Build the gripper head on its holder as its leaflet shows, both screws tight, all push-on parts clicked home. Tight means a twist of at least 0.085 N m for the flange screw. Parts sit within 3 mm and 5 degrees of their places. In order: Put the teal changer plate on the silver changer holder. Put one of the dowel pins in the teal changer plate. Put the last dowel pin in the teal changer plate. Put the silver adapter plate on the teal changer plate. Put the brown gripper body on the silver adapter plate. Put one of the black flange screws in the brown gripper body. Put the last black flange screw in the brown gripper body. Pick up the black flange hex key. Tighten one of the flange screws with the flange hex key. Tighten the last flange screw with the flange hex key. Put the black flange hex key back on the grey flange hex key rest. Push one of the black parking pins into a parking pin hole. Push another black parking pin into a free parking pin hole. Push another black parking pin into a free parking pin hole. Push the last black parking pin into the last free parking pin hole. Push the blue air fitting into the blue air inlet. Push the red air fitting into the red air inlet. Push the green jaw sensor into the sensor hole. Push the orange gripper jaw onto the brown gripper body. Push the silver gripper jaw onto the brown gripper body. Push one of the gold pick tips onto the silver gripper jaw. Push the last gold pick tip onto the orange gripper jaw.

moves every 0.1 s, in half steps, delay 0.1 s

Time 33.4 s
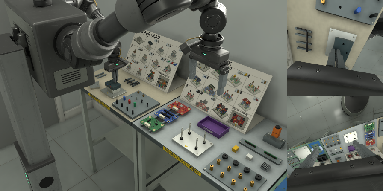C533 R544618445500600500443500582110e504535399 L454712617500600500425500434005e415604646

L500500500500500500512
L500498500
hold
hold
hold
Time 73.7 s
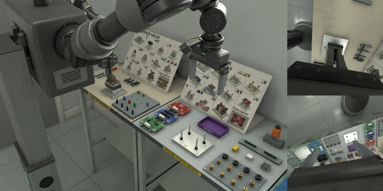C533 R544618445500600500443500582110e504535399 L445707620500600500575500566009e403605651

L500510500
L500500500
hold
hold
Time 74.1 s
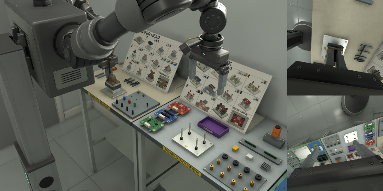C533 R544618445500600500443500582110e504535399 L445708620500600500575500566009e403606650

hold
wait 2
L500500500500500500515
L500500500500500500512
hold
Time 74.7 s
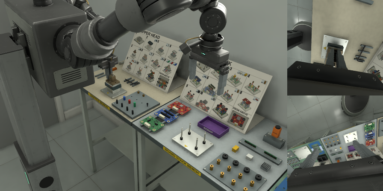C533 R544618445500600500443500582110e504535399 L445708620500600500575500566010e403606650

L500498500
hold
hold
hold
